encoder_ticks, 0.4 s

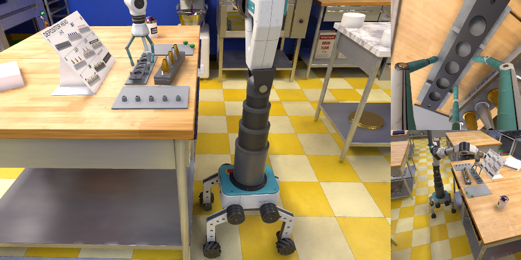R joints -51 131 30 96 -66 61 33, 521 -302 931, 0 0 -100, -100 7 0, 103, tips 0 -58 200, 50 29 200, -50 29 200. Torso joints 360. Base. Camera 306 1061 1438, -2 -83 -56, -100 4 -2
1473,3544,2394,3142,1293,2738,2418,103,0,-58,200,50,29,200,-50,29,200,360,0,0,2048

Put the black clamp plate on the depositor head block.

1473,3544,2394,3142,1293,2738,2418,89,0,-51,200,44,25,200,-44,25,200,360,0,0,2048
